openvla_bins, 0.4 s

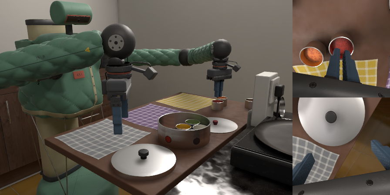R -67 63 666, 2 96 27, -5 27 -96, 110. L 336 -15 1153, 2 97 26, -89 13 -44, 7. Base. Camera 1146, -2 -97 -26

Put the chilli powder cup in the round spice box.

128 128 128 128 128 128 255 128 130 128 128 128 128 20 128 128 128
